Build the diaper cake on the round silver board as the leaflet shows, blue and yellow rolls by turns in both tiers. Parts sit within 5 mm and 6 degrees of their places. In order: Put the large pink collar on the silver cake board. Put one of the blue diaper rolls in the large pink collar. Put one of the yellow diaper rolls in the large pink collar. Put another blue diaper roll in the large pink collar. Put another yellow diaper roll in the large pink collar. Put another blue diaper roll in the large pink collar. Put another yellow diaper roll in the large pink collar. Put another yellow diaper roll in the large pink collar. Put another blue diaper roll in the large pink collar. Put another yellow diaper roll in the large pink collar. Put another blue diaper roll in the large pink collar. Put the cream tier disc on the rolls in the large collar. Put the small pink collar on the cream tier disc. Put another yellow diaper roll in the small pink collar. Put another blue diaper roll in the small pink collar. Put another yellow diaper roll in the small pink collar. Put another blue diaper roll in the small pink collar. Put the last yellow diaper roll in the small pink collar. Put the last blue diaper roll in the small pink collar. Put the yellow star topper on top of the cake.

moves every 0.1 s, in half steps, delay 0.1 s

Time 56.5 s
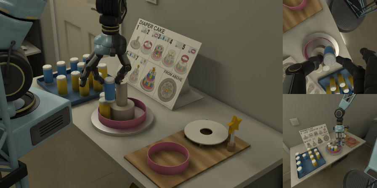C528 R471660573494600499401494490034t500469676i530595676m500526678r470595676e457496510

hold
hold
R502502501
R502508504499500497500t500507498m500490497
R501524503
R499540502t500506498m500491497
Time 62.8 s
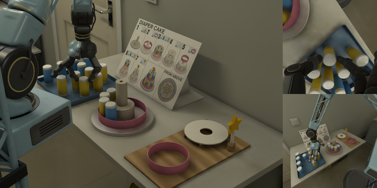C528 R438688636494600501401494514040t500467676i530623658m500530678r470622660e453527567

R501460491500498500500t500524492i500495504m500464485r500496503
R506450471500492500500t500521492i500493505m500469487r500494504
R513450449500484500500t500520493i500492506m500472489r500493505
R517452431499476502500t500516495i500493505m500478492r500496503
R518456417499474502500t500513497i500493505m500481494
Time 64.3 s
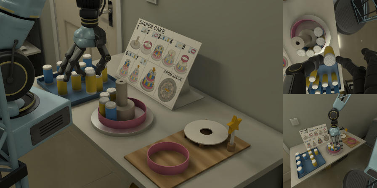C528 R454657584495600498410494458034t500470676i530598675m500527678r470603673e454496515

R579488455498474499500m500489497r500498501
R587498469498474499500
R584508481498478499500r500498501
R572518486500482500500
R548524490498488499500
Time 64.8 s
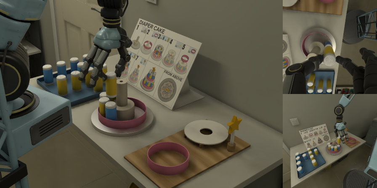C528 R475654572495600497422494437034t500469675i530594677m500527678r470601674e460496504

R526526495
R510520499
R503510499
hold
hold
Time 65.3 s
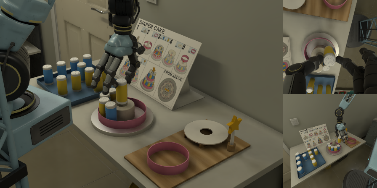C528 R482660571495600496426494433034t500469675i530594677m500527678r470600675e467500505

hold
R499504502
R499510502
R499524502
R500538500
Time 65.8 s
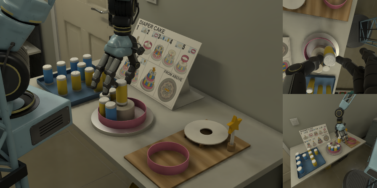C528 R482661571496600496426494433034t500469675i530594677m500527678r470600675e469501507

R500548500
R498552499
R497550501
R497548501
R500546500
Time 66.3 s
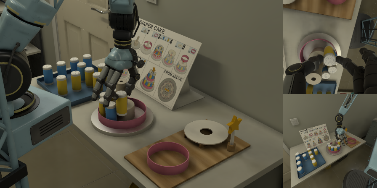C528 R482673571495600496426493433034t500469675i530594677m500527678r470600675e475507514

R498546499
R498538499
R500528500
R500514500
R500504500
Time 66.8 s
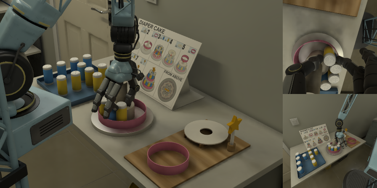C528 R481685571495600496426494433034t500469675i530594677m500527678r470600675e481513522

hold
hold
R500502500t500505499m500491497r500499500
Rt500502499m500497499
R500502500t500499500m500501500r500501500
Rr500501500
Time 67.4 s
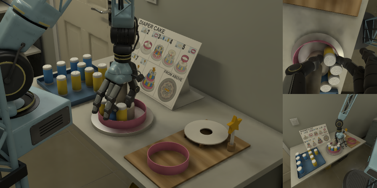C528 R481685571496600496426494433036t500469675i530594677m500528678r470599675e480513522

Rt500499500
Rt500499500m500501500
R500498500t500497500m500503500
R500492500t500492500i500510495m500508500r500508495
R500478500t500489500i500519490m500511500r500513492
R500462500t500488500i500523486m500512500r500514491
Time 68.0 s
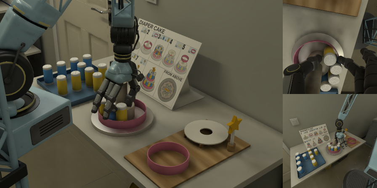C528 R481684571496600496426494433047t500463675i530599674m500534678r470604673e480513522

R500446500t500490500m500510500r500513490
R499430502t500494500i500511492m500506500r500511491
R498418503i500508493r500510492
R496412507
R483418524500506500500i500503497
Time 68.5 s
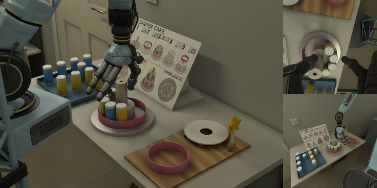C528 R481663572496600496426495433069t500453675i530621660m500545678r470624658e469502508

R466432547500512500500i500505496
R453456569499522502500
R445478581499532502500
R439494587499536502500i500501499
R436500588502534501500
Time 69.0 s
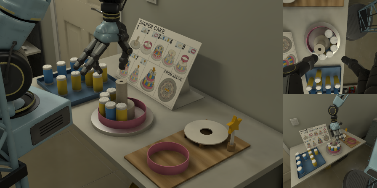C528 R470653588496600496414494449069t500453675i530625657m500545678r470624657e461499512

R439508587502534501500
R440514585500534500500
R440520585500534500500
R441524584503536499500
R443530580503536499500
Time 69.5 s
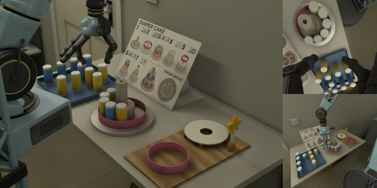C528 R452657614494600498401494485069t500453675i530625657m500545678r470624657e458506535

R443534580503534499500
R442540582503534499500
R443542578501534498500
R447546575501534498500
R449546572503532499500
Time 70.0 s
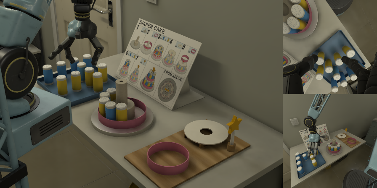C528 R437668636494600500402494518069t500453675i530625657m500545678r470624657e450516557

R455544562503528499500
R464538551503524499500
R474528538503518499500
R482518529503512499500
R492510514
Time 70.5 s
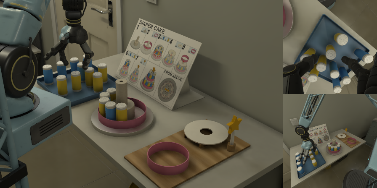C528 R428677649495600501407494537069t500453675i530625657m500545678r470624657e444524568

R498502503502502501500
hold
hold
R500518500t500502500m500498500
R500534500t500505500m500495500
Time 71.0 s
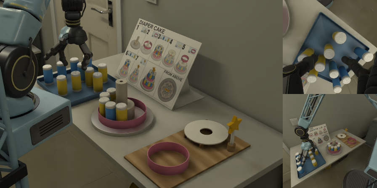C528 R427678650494600502408494539069t500453675i530625657m500545678r470624657e443525570

R500540500t500509500m500491500
R499538497t500511500m500489500
R501528498t500512500m500489500
R500518500t500508500m500494500
R500508500t500506499i500497502m500490498r500499501
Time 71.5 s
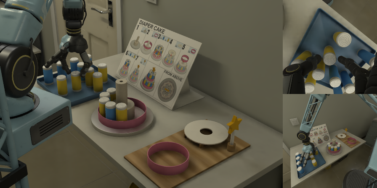C528 R427687650494600502408494539045t500465676i530625657m500533678r470624657e443530574

Rt500500501i500499500m500499500r500500499
Rt500499500i500501499m500497500
R500496500t500508498i500499501m500489497r500499500
R500478500t500518495i500496504m500475492r500498501
R501454498t500524492i500493506m500467486r500496503
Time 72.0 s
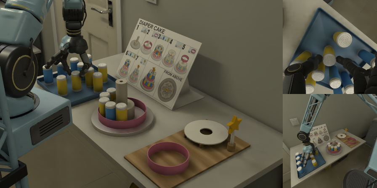C528 R427686650494600502408494539035t500468675i530622659m500527677r470618663e443530574

R506430494t500521493i500492506m500471488r500495504
R514418490500502500500t500519494i500492506m500473490r500496503
R530416478500512500500t500515496i500492506m500478493r500497502
R546422467500524500500t500513497i500492505m500481494
R563438454500532500500t500511497i500492505m500484495r500499501
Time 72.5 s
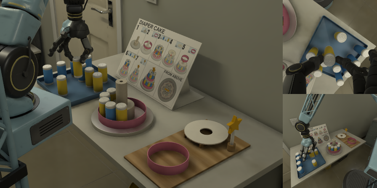C528 R432668646495600503411494544031t500471675i530612667m500525677r470608670e443519564

R577454447499536502500t500509498i500492505m500486496
R586468440499536502500t500507498i500492505m500489497
R588478437497538501500t500506498i500492505m500491497
R588486437498538499500t500505499i500493503m500492498
R587492439498536499500i500496502m500493498
